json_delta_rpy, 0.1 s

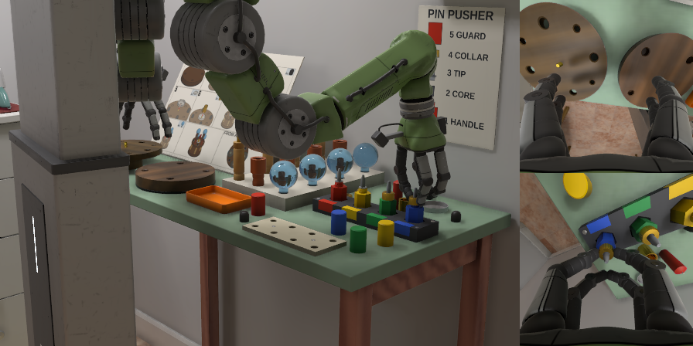R 483 -166 74, 15 -2 -99, 17 99 0, 17, tips 18 -16 146, 18 17 146, -18 6 143, -18 -5 143. L 196 494 109, 0 0 -100, 34 -94 0, 126, tips 18 74 147, 18 -74 147, -18 -74 147, -18 74 147. Base. Camera -422 -1125 448, 49 84 -25, 86 -50 0

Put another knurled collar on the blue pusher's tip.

{"right": {"position": {"x": -2.5, "y": -2.7, "z": 0.8}, "rotation": {"roll": -0.2, "pitch": -0.1, "yaw": -11.7}, "grip": 0.02}}
